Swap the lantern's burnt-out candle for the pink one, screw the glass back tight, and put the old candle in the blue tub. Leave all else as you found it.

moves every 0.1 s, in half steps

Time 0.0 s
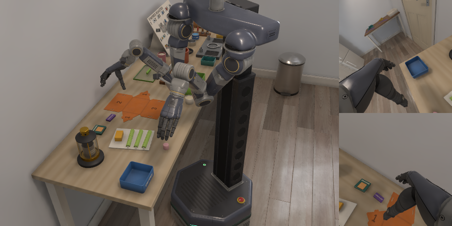C535 R418723618490598481403495524096t515488623i521606624m504606625r487607622l472604602e497734638 L487714519485599503531501595096t515512623i521394624m504394625r487393622l472396602e530720587

R503498499 L503500499
E492500
E471501
R502500501 E441502
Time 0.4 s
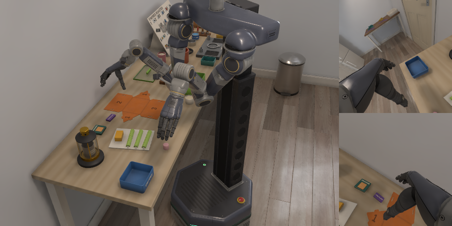C535 R418723618490598481403495524096t515488623i521606624m504606625r487607622l472604602e497734637 L487714519485599503531501595096t515512623i521394624m504394625r487393622l472396602e530720587

E408504
E380505
E360505
E351506
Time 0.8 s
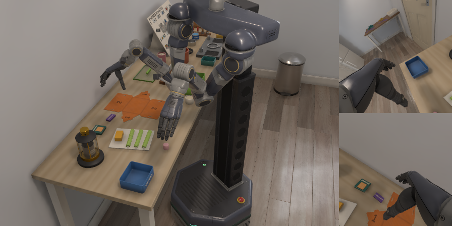C535 R418724618490598481403495524096t515488623i521606624m504606625r487607622l472604602e497734637 L487714519485599503531501595096t515512623i521394624m504394625r487393622l472396602e530720587

E352506
E363505
E385504
L503498501 E415503
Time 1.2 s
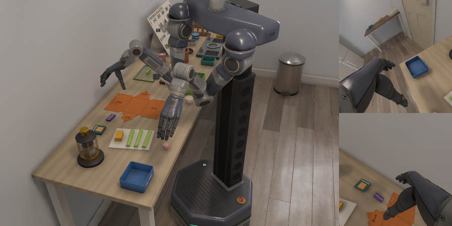C535 R418724618490598481403495524096t515488623i521606624m504606625r487607622l472604602e497734638 L487714519485599503531501595096t515512623i521394624m504394625r487393622l472396602e530720587

E450502
hold
hold
hold
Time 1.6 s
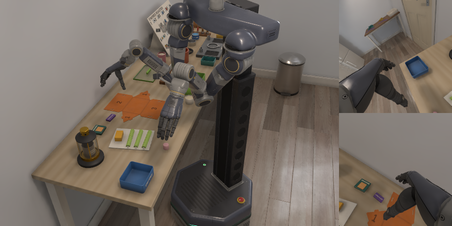C535 R418724618490598481403495524096t515488623i521606624m504606625r487607622l472604602e497734637 L487713519485599503531501595096t515512623i521394624m504394625r487393622l472396602e530720587

R503498500
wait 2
E501500
E515499
E540498
E572497
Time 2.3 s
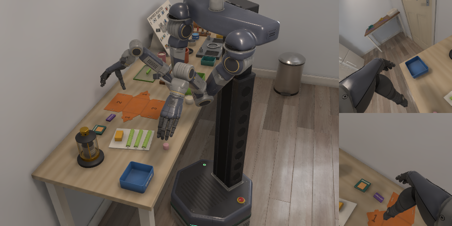C535 R418723618490598481403495524096t515488623i521606624m504606625r487607622l472604602e497734637 L487713519485599503531501595096t515512623i521394624m504394625r487393622l472396602e530720587

E604496
E629495
E646494
E652494
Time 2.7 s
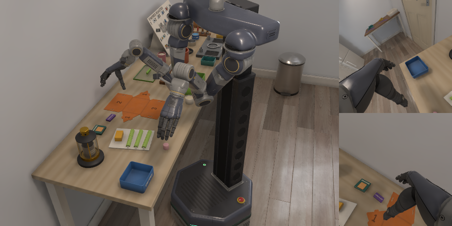C535 R418723618490598481403495524096t515488623i521606624m504606625r487607622l472604602e497734637 L487713519485599503531501595096t515512623i521394624m504394625r487393622l472396602e530720587

E647494
E632495
E607496
E575497
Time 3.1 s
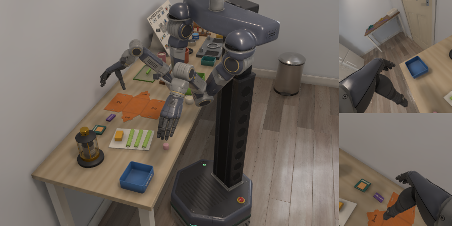C535 R418723618490598481403495524096t515488623i521606624m504606625r487607622l472604602e497734637 L487713519485599503531501595096t515512623i521394624m504394625r487393622l472396602e530720587

hold
hold
hold
hold
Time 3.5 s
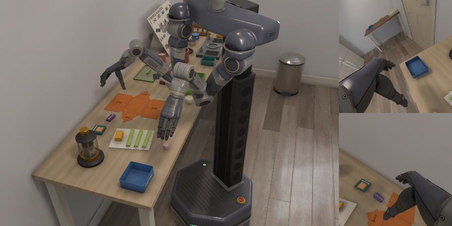C535 R418723618490598481403495524096t515488623i521606624m504606625r487607622l472604602e497734637 L487713519485599503531501595096t515512623i521394624m504394625r487393622l472396602e530720587

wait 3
B500500498
B499501492
B497502483
B495504472
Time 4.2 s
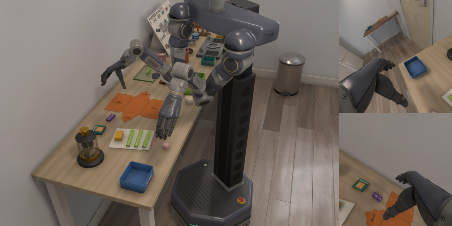C535 R418724621490598481404495526096t515488623i521606624m504606625r487607622l472604602e498734639 L485714520485599504533501594096t515512623i521394624m504394625r487393622l472396602e530720588

B494506462
B493507453
B492508445
B491509438
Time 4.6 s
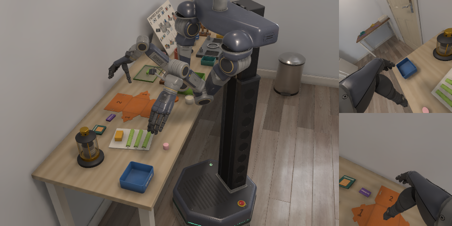C535 R424723636488598483407495537096t515488623i521606624m504606625r487607622l472604602e507734645 L479713528485599506544501590096t515512623i521394624m504394625r487393622l472396602e531720590

B490509432
B489510428
B489511424
B489512422
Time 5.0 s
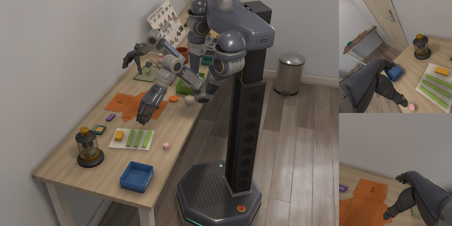C535 R440724664484598486419495558096t515488623i521606624m504606625r487607622l472604602e521734652 L467713546487599509564501577096t515512623i521394624m504394625r487393622l472396602e532720593

B489511421
B488511422
B489511424
B489511427
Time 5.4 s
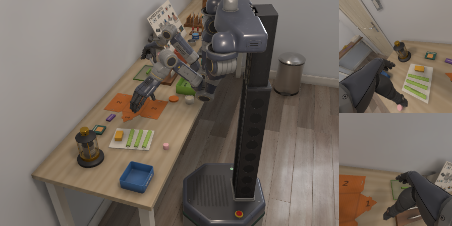C535 R462724687481598490435495576096t515488623i521606624m504606625r487607622l472604602e538734656 L461713566490599512581501559096t515512623i521394624m504394625r487393622l472396602e535720597

B490510432
B491509438
B492507445
B493506454
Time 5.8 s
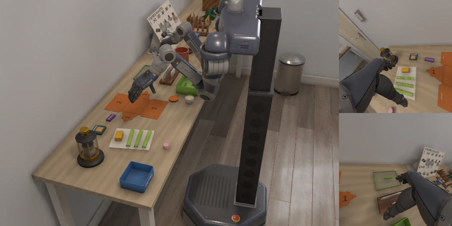C535 R484723701479598494451495587096t515488623i521606624m504606625r487607622l472604602e552734657 L459713583492599513590501543096t515512623i521394624m504394625r487393622l472396602e538720599

B494505463
B496504472
B497502482
B499501492
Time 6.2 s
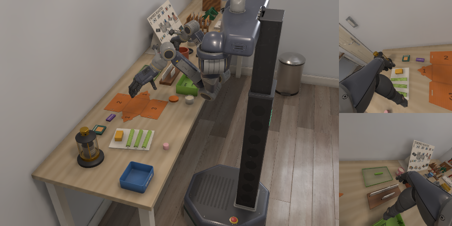C535 R495723707479598496459495591096t515488623i521606624m504606625r487607622l472604602e559734656 L459713591493599514594501534096t515512623i521394624m504394625r487393622l472396602e539720599

hold
hold
hold
hold
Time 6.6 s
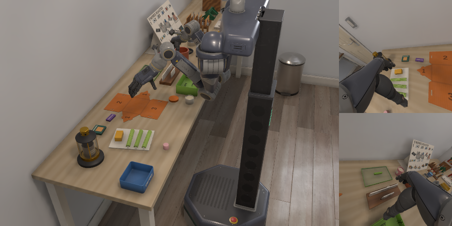C535 R495724707479598496459495591096t515488623i521606624m504606625r487607622l472604602e559734656 L459714591493599514594501534096t515512623i521394624m504394625r487393622l472396602e539720599

hold
hold
Ri501500500r500494501l500499500
Ri502500500m501500500r500467498l502482507
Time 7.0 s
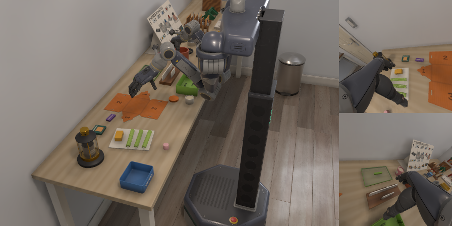C535 R495723707479598496459495591096t515488623i522605624m504606625r487601622l472602603e559734656 L459713591493599514594501534096t515512623i521394624m504394625r487393622l472396602e539720599

Rm502500500r502439474l505451500
Rm502500500r502447453l507439474
Ri501500500r504473453l505459452
Rr502494474l503486463
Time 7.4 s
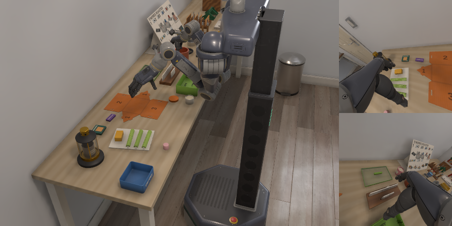C535 R495723707479598496459495591096t515488623i523605624m506606625r490540573l479537569e559734656 L459713591493599514594501534096t515512623i521394624m504394625r487393622l472396602e539720599

Rr500499492l500500483
Rr500500495l500501494
R501500502501504502500t500507501i500489501m500492500
R499502509499510504500t500512501i500485501m500488500
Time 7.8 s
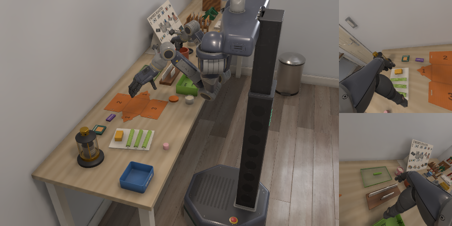C535 R495724708478598497461494592092t515492624i524598626m506601625r490540566l478539559e559734656 L459713591493599514594501534096t515512623i521394624m504394625r487393622l472396602e539720599

R496506518499518509500t500513501m500488500
R493508530498528513500t500505500m500495500
R492512537499536515500t500504500m500495500
R488514544500544519500t500507500i500497500m500497500
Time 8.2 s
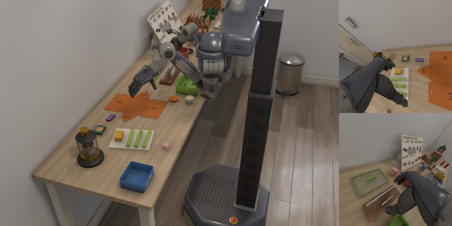C535 R493726715468595502484493598074t515502624i524590625m506592625r490540566l478539559e560734656 L459713591493599514594501534096t515512623i521394624m504394625r487393622l472396602e539720599

R487514549501548521500t500502500i500499500
R487516549502548523500i500501500
R487516549503548522500
R485516550505550521500i500501500
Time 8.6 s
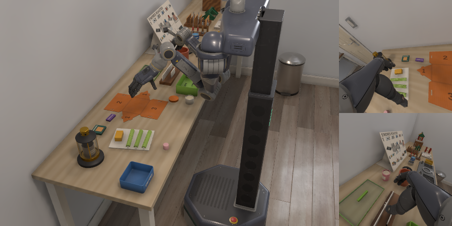C535 R489730727457588517522492597072t515504624i524590625m506591625r490540566l478539559e559733655 L459713591493599514594501534096t515512623i521394624m504394625r487393622l472396602e539720599

R485516548505550521500
R484516546507548521500
R485516548509548520500
R485516548511550519500
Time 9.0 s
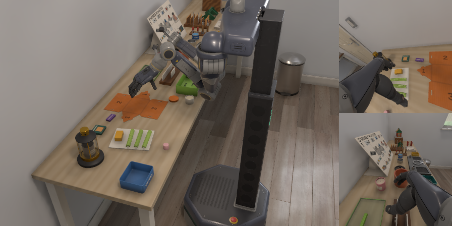C535 R485733739454580539557493582072t515503624i524590625m506591625r490540566l478539559e552732656 L459713591493599514594501534096t515512623i521394624m504394625r487393622l472396602e539720599

R483516548511550519500
R483516548513550519500
R485516548513548519500
R483516544514546516500
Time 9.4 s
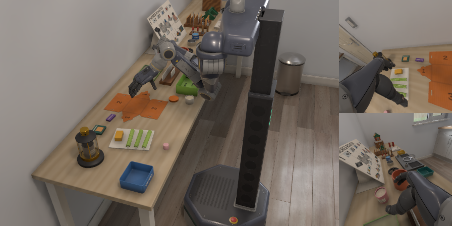C535 R481737751462569561583496555072t515503624i524590625m506591625r490540566l478539559e540728659 L459713591493599514594501534096t515512623i521394624m504394625r487393622l472396602e539720599

R484514539513542514500
R486512534511536513500
R490510527510528509500
R493506517506520506500
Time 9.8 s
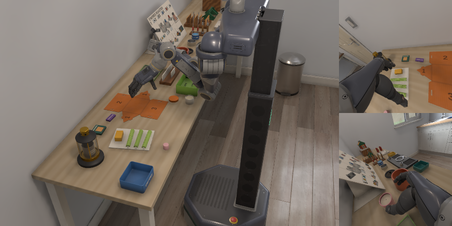C535 R479740758475561575595499533072t515503624i524590625m506591625r490540566l478539559e528721665 L459713591493599514594501534096t515512623i521394624m504394625r487393622l472396602e539720599

R497502510503512503500
hold
hold
hold
hold
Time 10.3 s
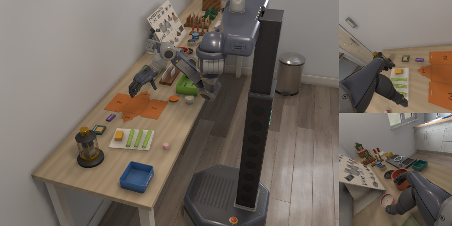C535 R478740760477560576596500529072t515503624i524590625m506591625r490540566l478539559e526718667 L459713591493599514594501534096t515512623i521394624m504394625r487393622l472396602e539720599

hold
R501496496
hold
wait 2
R499510503
